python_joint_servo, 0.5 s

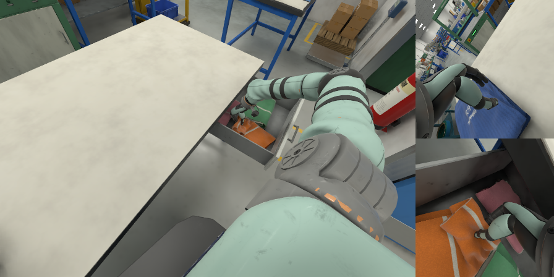R joints 28 86 -59 74 124 -43 -34, 369 -572 681, -35 -17 -92, 83 40 -39, 4, tips 12 26 106, 17 42 105, 4 43 106. L joints 51 74 -18 139 105 -119 105, 431 239 1003, 0 0 -100, -100 0 0, 40, tips 13 -13 104, 18 -65 105, 3 -66 105. Torso joints 198. Base. Head -43 49. Camera 141 -54 1306, 34 -45 -83, -67 -73 12
right.servo_j([0.492, 1.496, -1.035, 1.293, 2.167, -0.749, -0.586])
right.gripper.move(0.004)
right.move_thumb(0.012, 0.026, 0.106)
right.move_index(0.017, 0.042, 0.105)
right.move_middle(0.004, 0.043, 0.106)
left.servo_j([0.896, 1.295, -0.316, 2.427, 1.830, -2.073, 1.834])
left.gripper.move(0.040)
left.move_thumb(0.013, -0.013, 0.104)
left.move_index(0.018, -0.065, 0.105)
left.move_middle(0.003, -0.066, 0.105)
torso.move(0.198)
base.move(0.000, 0.000, 0.000)
head.move(-0.751, 0.851)

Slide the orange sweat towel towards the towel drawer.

right.servo_j([0.492, 1.534, -1.042, 1.331, 2.163, -0.760, -0.546])
right.gripper.move(0.000)
right.move_thumb(0.015, 0.054, 0.096)
right.move_index(0.016, 0.029, 0.100)
right.move_middle(0.004, 0.035, 0.102)
left.move_thumb(0.013, -0.013, 0.105)
left.move_index(0.018, -0.066, 0.106)
head.move(-0.749, 0.851)
